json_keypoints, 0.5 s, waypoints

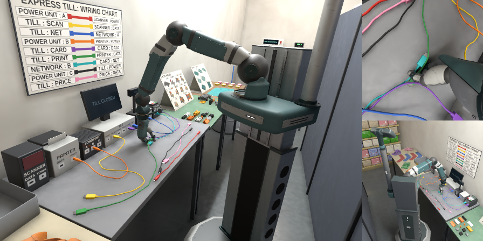R 308 -415 806, -49 -34 -80, 65 46 -60, 0, tips 50 46 117, 21 44 118, 5 37 70. Base. Camera 757 590 1343, -51 -78 -36, -85 53 5
{"arm": {"points": [366.8, -373.9, 901.7, 301.1, -419.9, 811.8, 314.1, -410.7, 799.8], "thumb": [50.4, 45.7, 117.2], "index": [20.5, 44.3, 118.0], "middle": [5.4, 36.6, 70.3]}, "base": [0.0, 0.0, 0.000]}

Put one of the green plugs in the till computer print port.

{"arm": {"points": [383.9, -359.2, 912.3, 318.2, -405.1, 822.5, 331.3, -396.0, 810.4], "thumb": [42.2, 51.4, 117.2], "index": [21.1, 45.3, 118.8], "middle": [5.2, 36.7, 70.3]}, "base": [0.2, 0.0, 0.000]}
